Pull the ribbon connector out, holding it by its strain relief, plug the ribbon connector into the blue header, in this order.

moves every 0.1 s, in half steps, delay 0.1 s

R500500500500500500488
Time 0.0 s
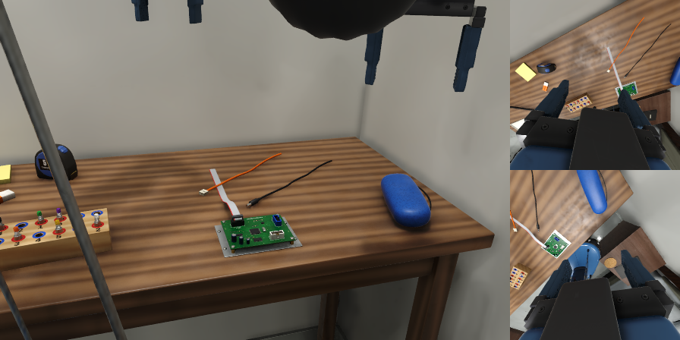C524 R548527379500600500594500467094e510493314 L461513441500600500594500467094e423480375

R488504502500498500500
R472514505500494500476
R449526510500488500500
R429536513500482500471
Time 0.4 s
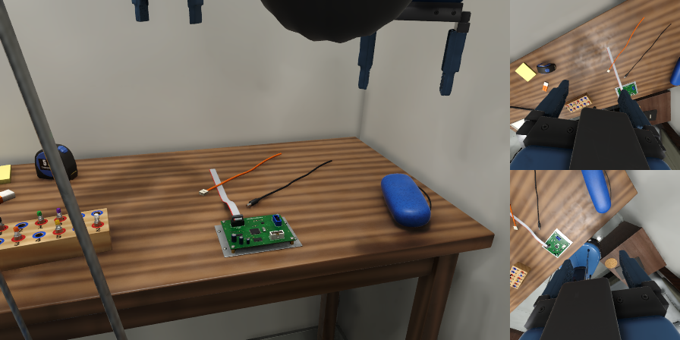C524 R544529380500600500595500470080e509493313 L461513441500600500594500467094e423480375

R419542515500478500500
R415546516500478500487
R418548518500478502500
R420552517500478502488
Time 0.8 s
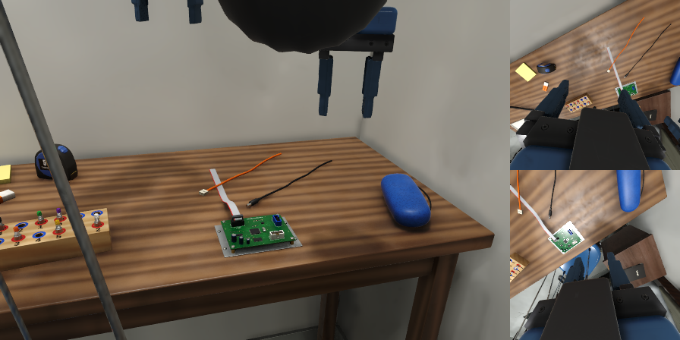C524 R526539384501600499599499486046e504494309 L461513441500600500594500467094e423480375

R422554517502478502500
R423556514502478502500
R425560514500476500500
R429564513500476500500
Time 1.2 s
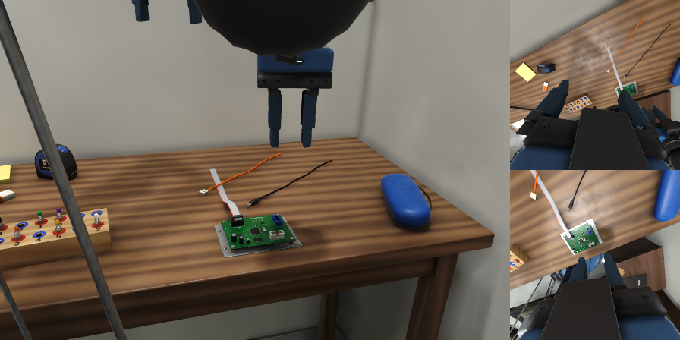C524 R507553387501600499600499506034e500495308 L461513441500600500594500467094e423480375

R436568514502478502500
R443574513502480502500
R457574510500482502500
R473568507500486502500
